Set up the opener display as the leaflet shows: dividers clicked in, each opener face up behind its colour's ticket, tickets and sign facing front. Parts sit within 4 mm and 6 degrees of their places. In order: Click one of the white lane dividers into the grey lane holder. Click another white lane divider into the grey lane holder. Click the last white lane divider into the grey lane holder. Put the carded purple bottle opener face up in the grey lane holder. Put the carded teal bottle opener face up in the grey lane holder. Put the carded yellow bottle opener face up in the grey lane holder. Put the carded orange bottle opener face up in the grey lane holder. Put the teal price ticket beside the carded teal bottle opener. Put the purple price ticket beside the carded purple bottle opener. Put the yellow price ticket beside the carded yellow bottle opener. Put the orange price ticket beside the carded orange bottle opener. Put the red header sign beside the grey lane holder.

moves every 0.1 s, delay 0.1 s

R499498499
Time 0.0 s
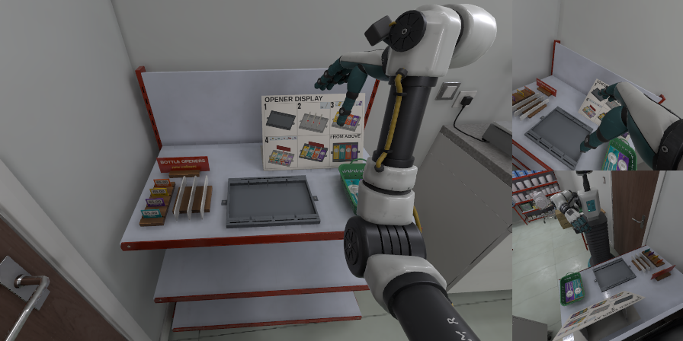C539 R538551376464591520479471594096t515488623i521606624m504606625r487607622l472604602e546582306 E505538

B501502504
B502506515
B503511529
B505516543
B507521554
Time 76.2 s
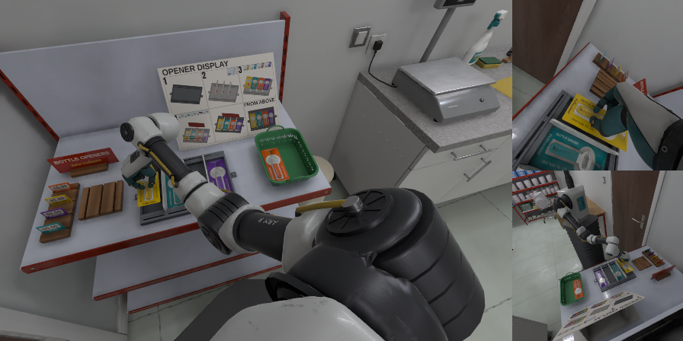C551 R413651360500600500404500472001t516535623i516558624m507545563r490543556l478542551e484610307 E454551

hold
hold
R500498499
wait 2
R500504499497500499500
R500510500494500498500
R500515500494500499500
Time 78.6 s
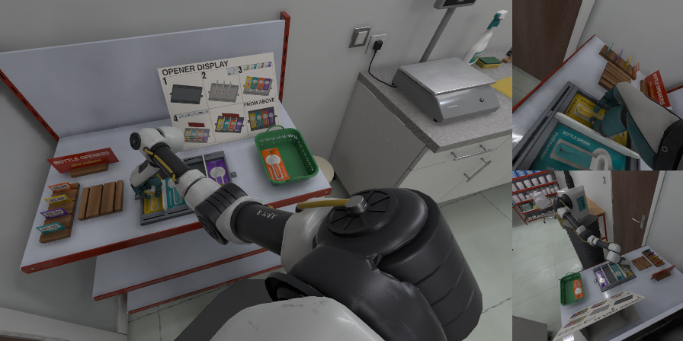C551 R413665360501600493404499472004t515533623i516561625m506543570r490541562l479539556e482606311 E454551

Rt500498501r500500502l500500502
R501498498m500500502
Rr500500502
Rr500500502
hold
R500494499
R500488499r500500501
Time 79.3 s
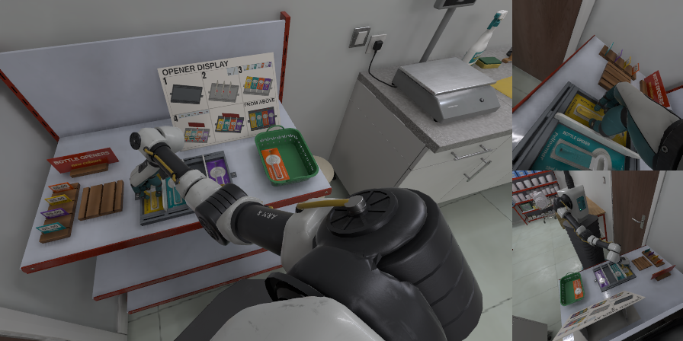C551 R413665360501600493404499472008t515531624i515564625m506544574r490540565l478539559e483607311 E454551

R502478500t501496500i500502500
R506470501t500497500
R518470507499500500500t500498500
R537477516499499500500
R554486523499498500500
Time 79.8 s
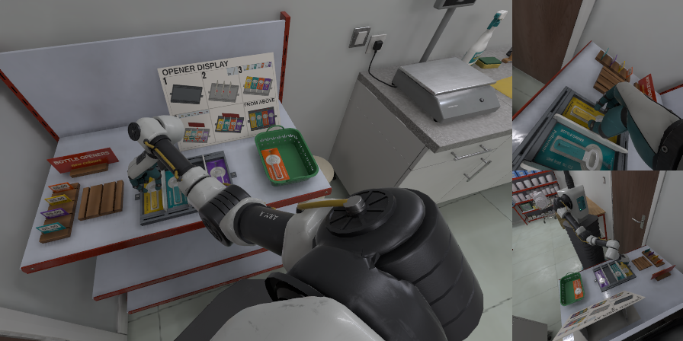C551 R416655361501600493404499472012t515528625i515565625m506544574r490540566l479539559e485608311 E454551

R560491525
R563493524
R562493523500499500500
R563494522
R562494522
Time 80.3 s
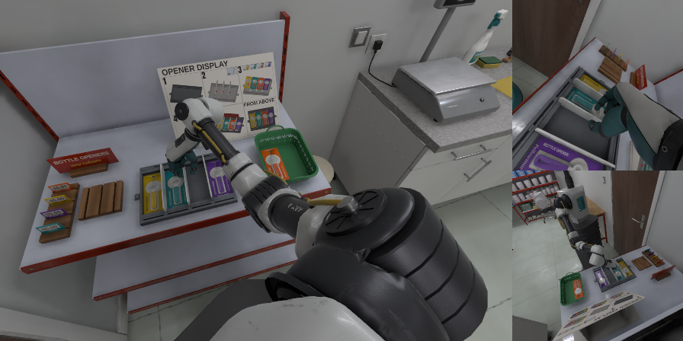C551 R447650374501600493405499470012t515527625i515565625m506544574r490540566l479539559e513611322 E454551

R563495521500501500500
R563495520501501501500
R565496519502501500500
R565496519502502500500
R563496518502502500500
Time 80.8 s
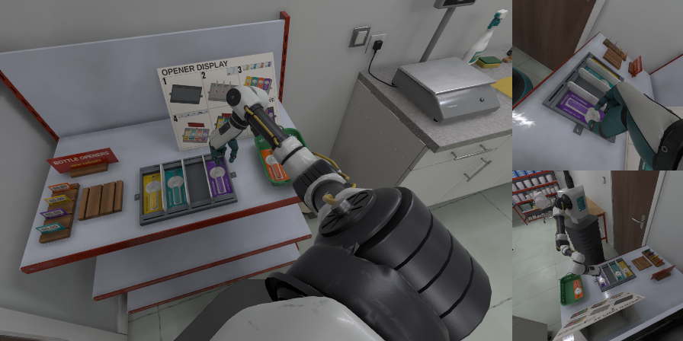C551 R476649384500600494404499471012t515527625i515565625m506544574r490540566l479539559e535606327 E454551

R563497517502503500500
R562498515503503500500
R558499513503503500500
R547500510502503500500
R532501507502502500500
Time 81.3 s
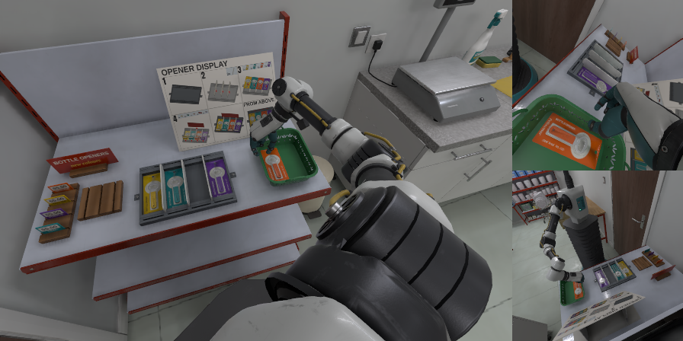C551 R508648393500600499403500476012t515527625i515565625m506544574r490540566l479539559e561591329 E454551

R517501503
R507500500
hold
hold
R500510496
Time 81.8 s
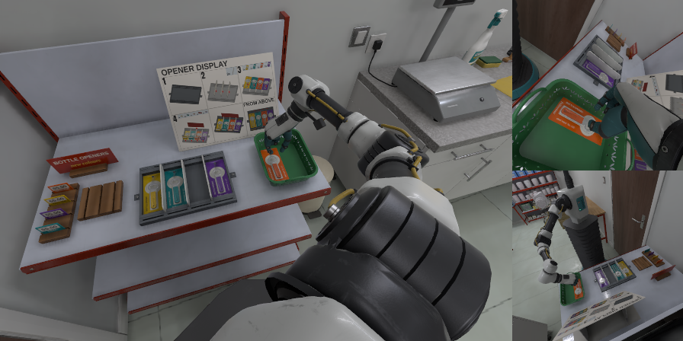C551 R515649395500600500403500477012t515527625i515565625m506544574r490540566l479539559e564589329 E454551

R501521492
R502531487
R502532486500501499500
R501529489
R500521494500500500500
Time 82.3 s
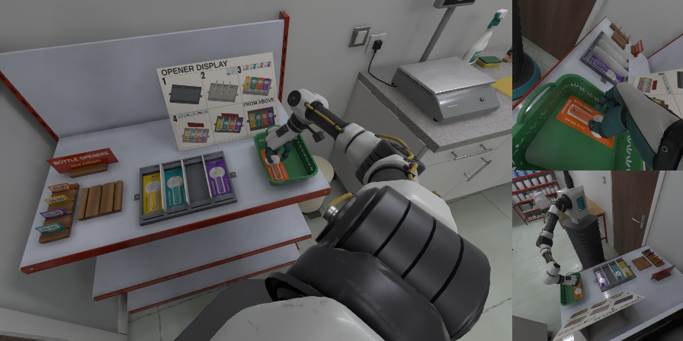C551 R516662391501600500403501477012t515527625i515565625m506544574r490540566l479539559e562595326 E454551

R500511498
hold
hold
Rt500506500i500495500
hold
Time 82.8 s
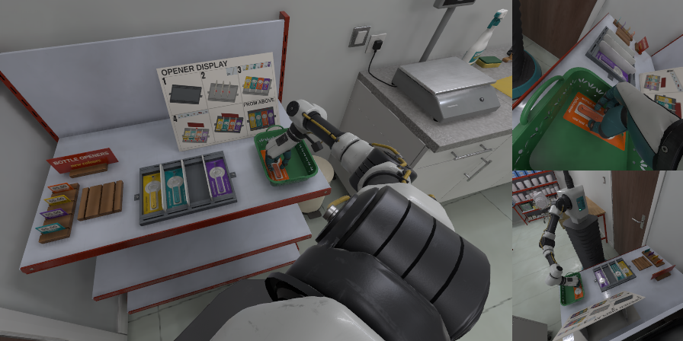C551 R516666390500600500403500477012t515528625i515565625m506544574r490540566l479539559e561597325 E454551

Rt500504500i500497500
Rt500506498i500495498r500500499
Rt501508497i501493497m500500497r500500497l500500498
Rt501510497i502491497
Ri501492498m500500497r500500497l501500497
Rm500500497r500501497
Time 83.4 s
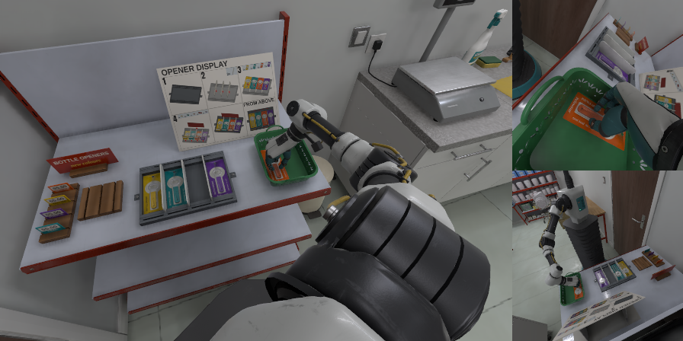C551 R516666390500600500403500477002t516535623i516559624m506544572r490540563l478539557e561597326 E454551

Rt500505499i500494499m500500497l501501498
Rt501507498m500500497r500501498l500501498
R499496499t501508498i501493498m500500497r500501497
R500490499t501509497i501492497m500500497l500500498
R499478499t501510497i502491497m500500497r500501497l500501498
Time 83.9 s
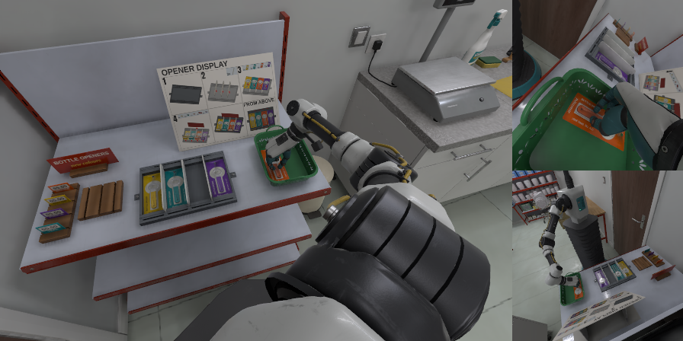C551 R516666390500600500403500477001t515536623i516558625m506544568r490541560l479541554e561596326 E454551

R499466499
R496459498i502490497m500501498r500501498l500501498
R491457497
R476466494500498501500
R456480491500497501500
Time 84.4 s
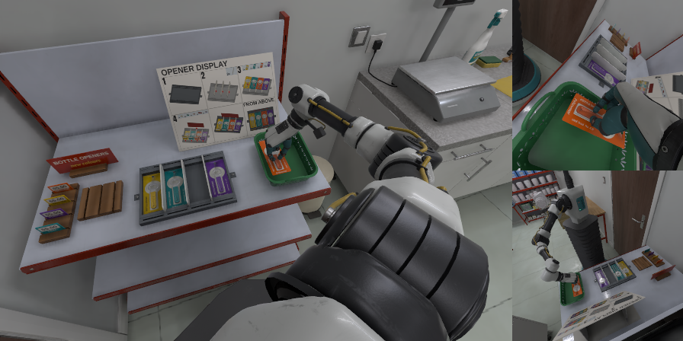C551 R514649390501600500403501477001t515536624i517558625m506545564r490543557l478542551e569585328 E454551

R439493487500496501500
R433500485500497501500
R432503483500497501500
R433504480
R434504478500499500500
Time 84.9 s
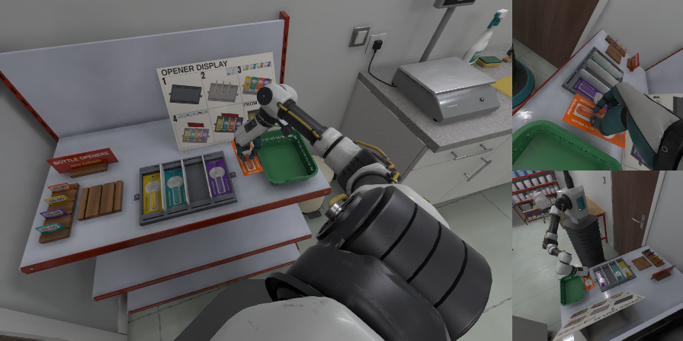C551 R488647384499600500404499472001t515536624i517558625m506545564r490543556l478542551e552601326 E454551

R435504477
R438503477501500499500
R443503477501501499500
R454503479
R469503485500501499500
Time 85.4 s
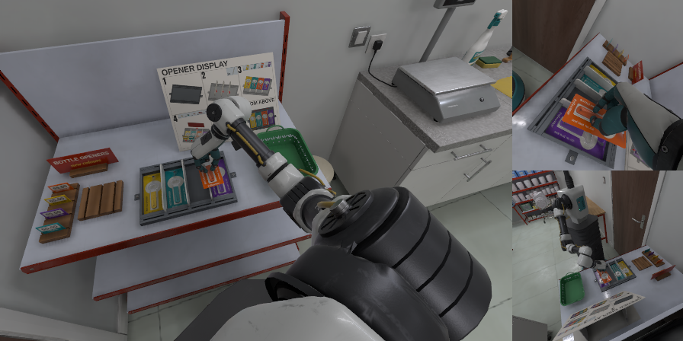C551 R454650373500600500404500472001t515536624i517558625m506545564r490543556l478542551e519616317 E454551

R484502491
R494500496
hold
hold
hold
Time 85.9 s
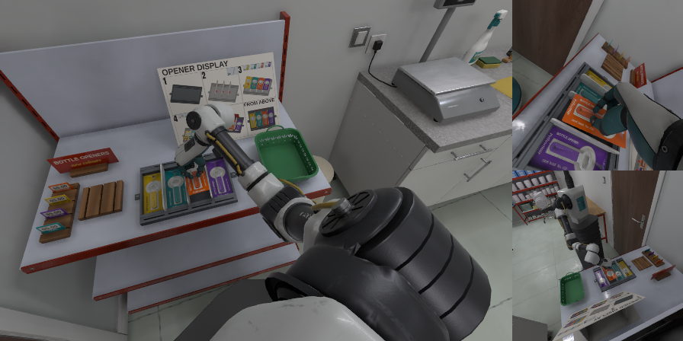C551 R448651370501600500404500472001t515536624i517558625m506545564r490543556l478542551e514617316 E454551

R499505498499503501500
R499512498497505501500
R500517498497504500500
R501517499498502500500
R501517499500501500500
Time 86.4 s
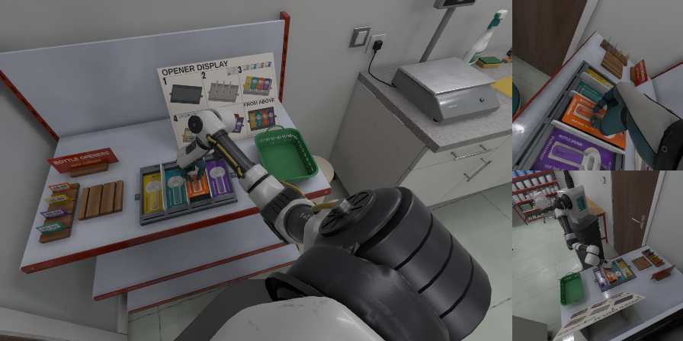C551 R448656370500600497403499477001t515536624i517558625m506545564r490543556l478542551e515617315 E454551

R500515499
R500512499
R500510499
R500509499
R500507498
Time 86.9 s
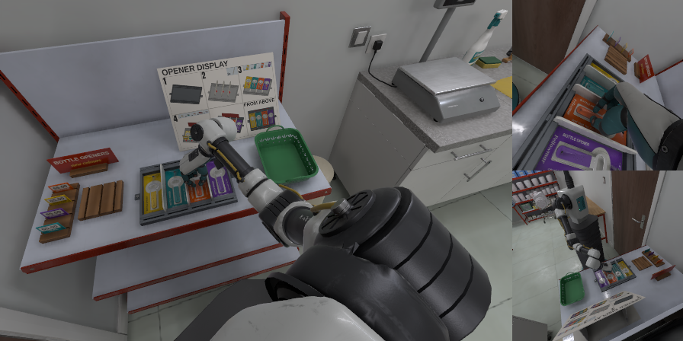C551 R448664370500600496403499478001t515536624i517558625m506545564r490543556l478542551e514618314 E454551

hold
hold
R500498499
hold
hold
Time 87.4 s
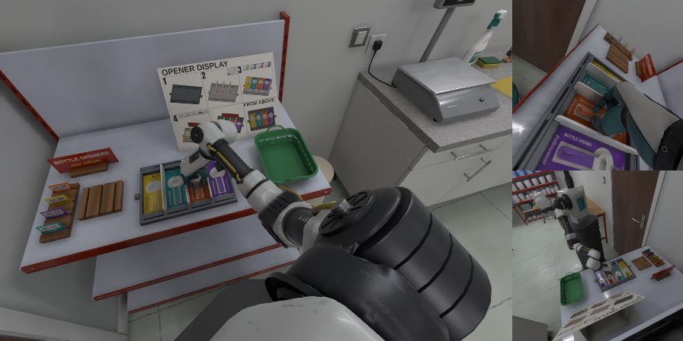C551 R448665370500600496403499478001t515536624i517558625m506545564r490543556l478542551e514618314 E454551

hold
Rm500500499r500501499
R500499499t501508497i500493497m500499501r500500501l500500501
Rt500502499i499498499m500498504r500498504
R500498499t500497500i499503500m500500506r500498508l501497505
R500497498t500496501i499504501m500500505r500499504l501498505
Rt500495501m500500503r500500502l500499503
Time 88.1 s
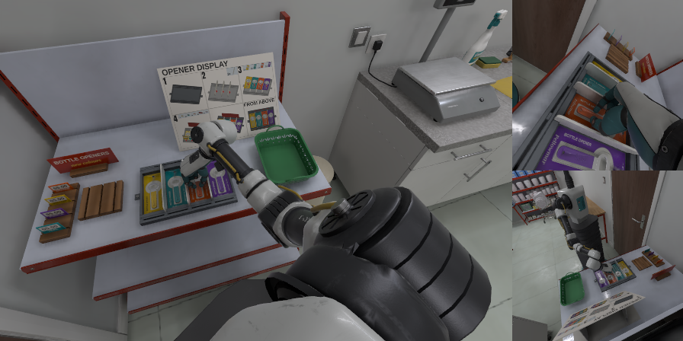C551 R448665370500600496403499478001t515535623i516559625m507543567r490541560l478541553e514618314 E454551

R500497499t500497501m500500502r500500502l500500502
Rt500499500m500500502l500500502
Rm500500502
Rm500500502r500500502l500500502
R500496498m500500502
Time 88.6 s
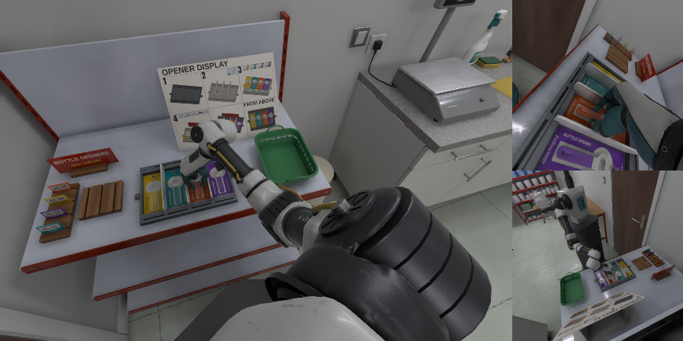C551 R448665370500600496403499478006t515532624i515562626m507544572r490541564l478539558e514618314 E454551

R500489498m499500502r500499501
R500481499500501500500
R499473500499503500500m500500501l501500500
R497470502498509500500
R494476506497519499500
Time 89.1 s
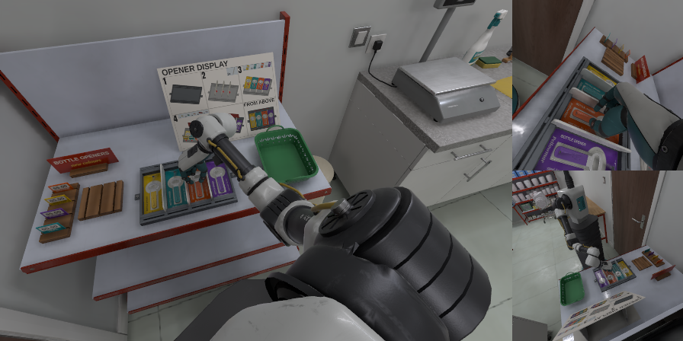C551 R448656371499600495402499483006t515531624i515562626m506544574r490540566l479539559e515617315 E454551

R492484509495528499500
R490488510494533500500
R490489511494535500500
R490489511495536501500
R490489511495536502500
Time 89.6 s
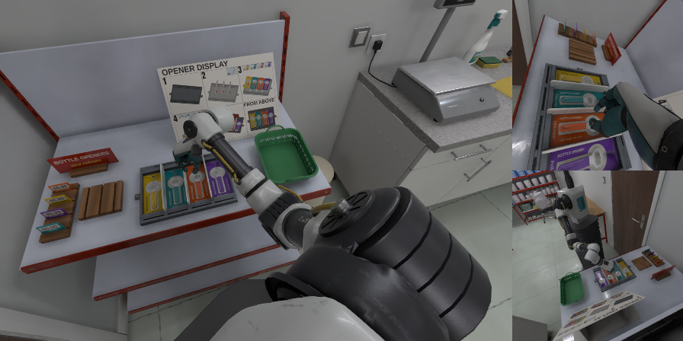C551 R444650376496599487405500531006t515531624i515562626m507544574r490540566l479539559e514618313 E454551

R490488511496536503500
R490488511496535504500
R491489510497532504500
R493490509498527504500
R495493506498520503500
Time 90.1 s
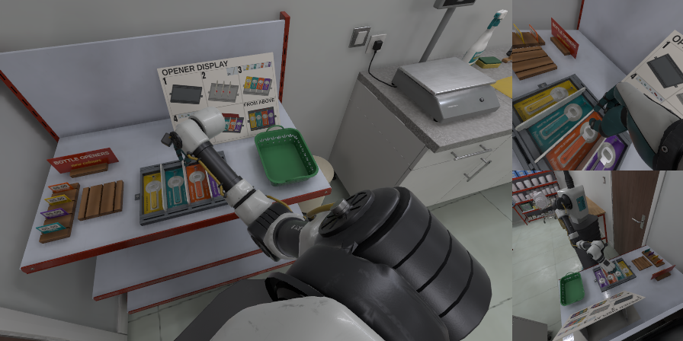C551 R439645382482597486437499578006t515531624i515562626m507544574r490540566l479539559e508621307 E454551

R497495503499512502500
hold
hold
hold
B500500502
B500498510
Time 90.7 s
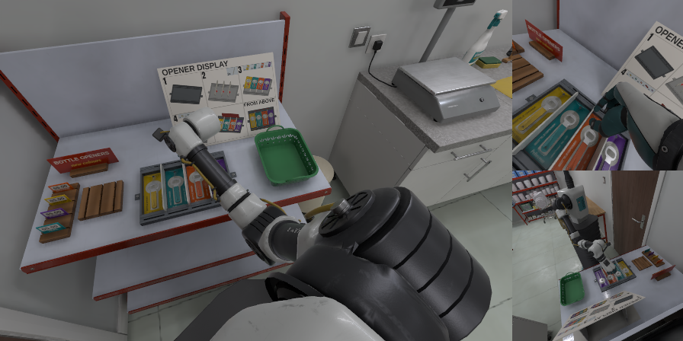C551 R437644383478597488449499586006t515531624i515562626m507544574r490540566l479539559e505621306 E454551

B500496522
B500494534
B500492546
B500490557
B501489566
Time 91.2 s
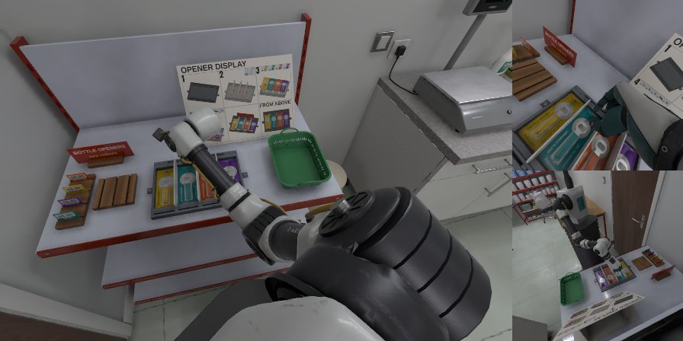C551 R438644384478597488449499586006t515531624i515562626m507544574r490540566l479539559e504621307 E454551

B501488572
B501487575
B500487576
B500487575
B501487574
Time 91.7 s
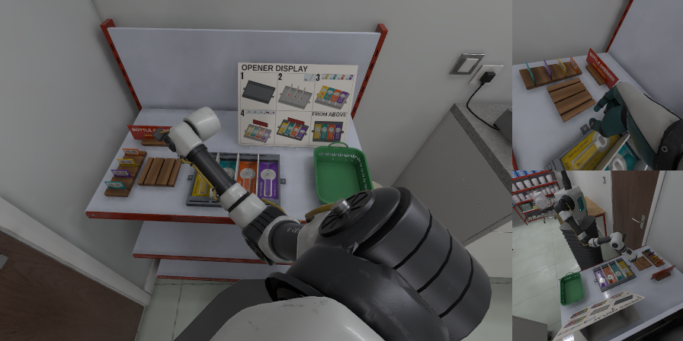C551 R437644383478597488449499586006t515531624i515562626m507544574r490540566l479539559e503621306 E454551

B501489567
B500490559
B500492549
B500493538
B500496526
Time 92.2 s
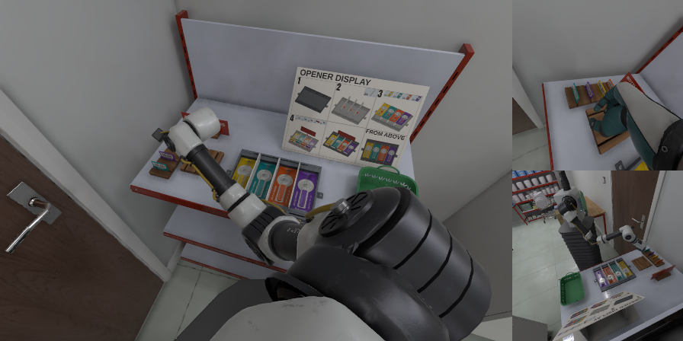C551 R437644383478597488449499586006t515531624i515562626m507544574r490540566l479539559e505621305 E454551

B500498513
hold
hold
hold
hold
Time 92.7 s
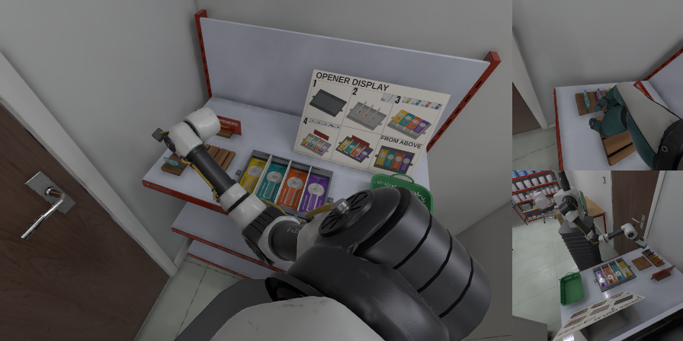C551 R437644383478597488449499586006t515531624i515562626m507544574r490540566l479539559e505621305 E454551

Rt500494502i500509502m499500507
Rt500479503i502523503m499505525
Rt500466501i505534500m498528545
Rt501464497i507532496m497551542
Ri506521496m498551524
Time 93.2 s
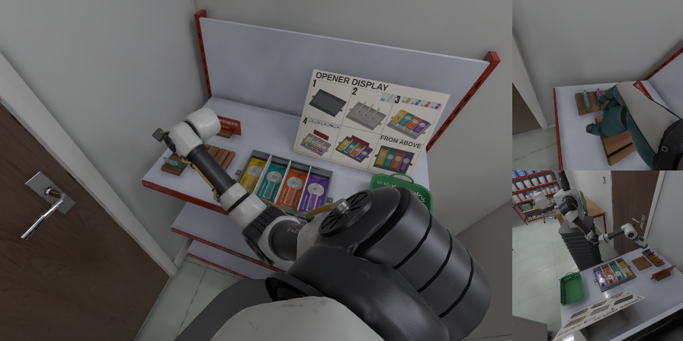C551 R437644383478597488449499586054t515505627i518591628m503557612r490540566l479539559e505621305 E454551

Rt500488497i504510497m503533505
Rm503518499
Ri501501500
R500498499500501500500t500508501i500488501m501490500
R499496499500504500500t500511501i500484501m501487500
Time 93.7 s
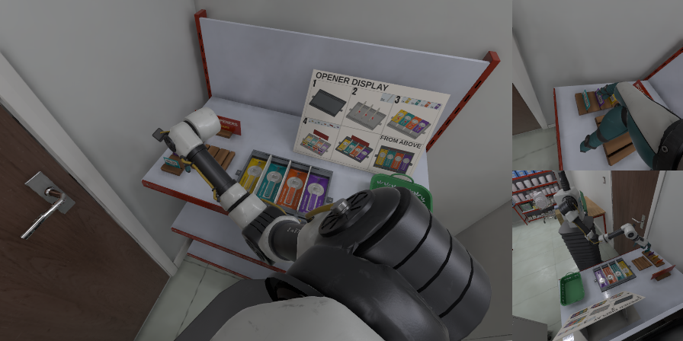C551 R437644383478597488449499586096t515488623i524606624m506605625r490540566l479539559e505621305 E454551

R497496500500509501500t500515501m500488500
R494497502500518502500t500512500i500489500m500488500
R491500504500525503500t500512500i500487500m500488500
R490501505499530504500t500513500i500487500m500488500
R490501506499532504500t500512500i500488500m500488500
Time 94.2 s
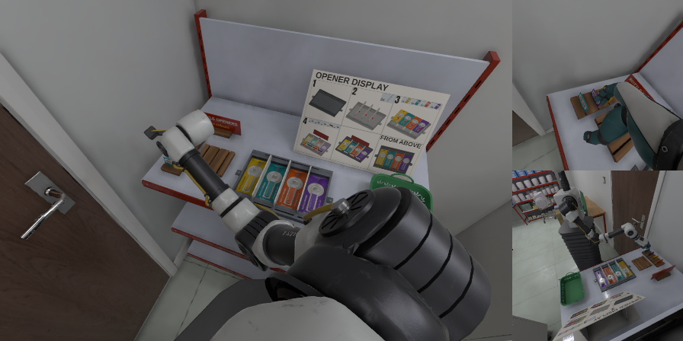C551 R435644385474596493469499595063t515507624i523584625m506585625r490540566l479539559e500621302 E454551

R490501507500532503500t500511500i500488500m500488500
R490501508500530503500t500509500i500488500m500488500
R491500508500527502500t500510500i500495500m500490500
R494500506500523502500t500510500i500495500m500495500
R496502504501516501500t500501500i500498500m500499500
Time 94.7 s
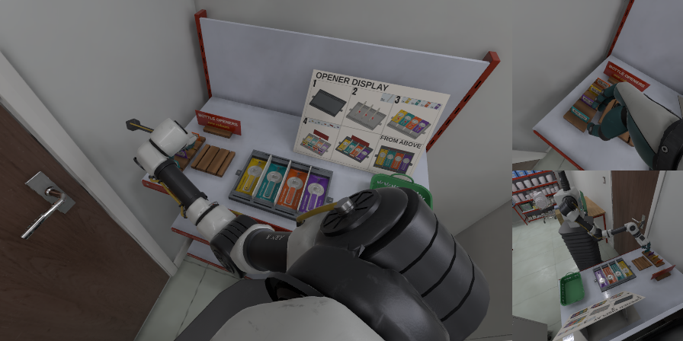C551 R430645390468594508524500597026t515525625i523566625m506565625r490540566l479539559e487616299 E454551

R498503502501510501500t500504499i500494499m500497499r500500499l500500499
Rt500501500i500499500m500499500r500500501l500499500
Rt500507498i500498499m500497499r500500499l500500499
Rt500500501i500502500m500500501r499500500l500500501
Rt500502500i500499500m500499500
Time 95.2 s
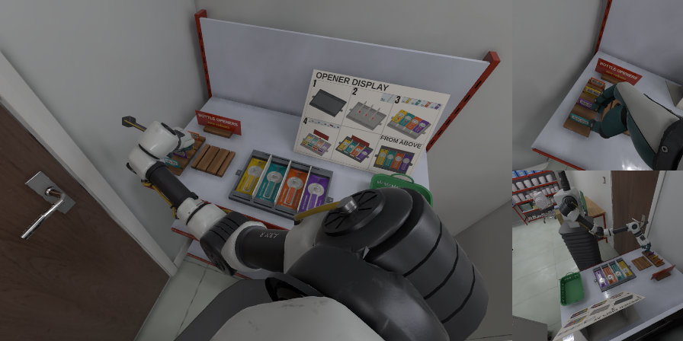C551 R429646392468594513536500593016t515531624i523562625m506563625r490540565l479539559e485615299 E454551

Rt501505499i500498500m500498499r500501499l500500499
Rt501500500i500501501m500501500r500500501l501500500
R498501499t500498500
R495509500r500500501l500500501
R490518501499500500500i500501500
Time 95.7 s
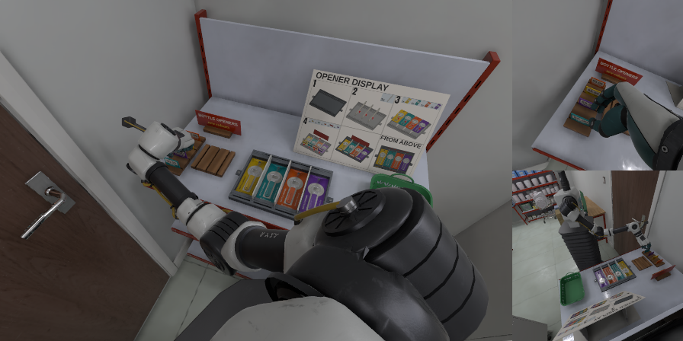C551 R428648392468594513536500593018t515531624i524563626m506563625r490540566l479539559e484615299 E454551

R486524503
R485524504
R489522502
R495516500
R499508499
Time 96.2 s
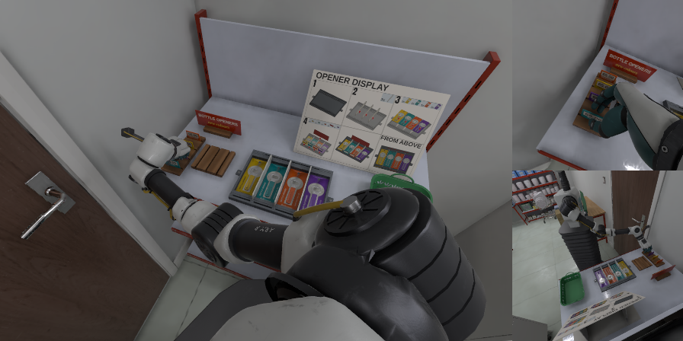C551 R423659393468594512536501593018t515530624i524563626m506564625r490540566l478539560e481611302 E454551

hold
hold
Rt500504500i500494500m500495500
hold
Ri500494500m500495500
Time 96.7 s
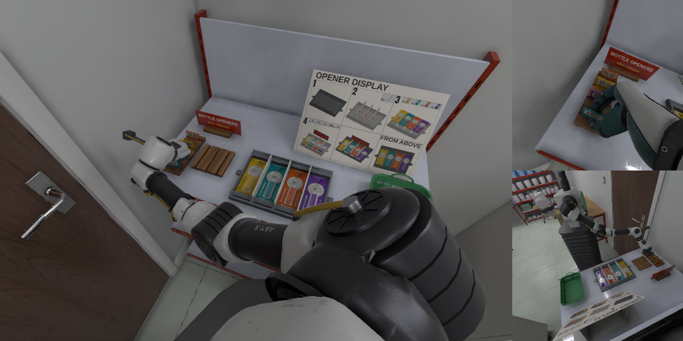C551 R423661393468594512536501593012t515533624i524559626m506560625r490540566l478539560e481611302 E454551

Rt500503501i500494500m500495500
Rt499503501i500494500m500495500
Rt499504500i500494499m500495500
Rt500506500m500495500
hold
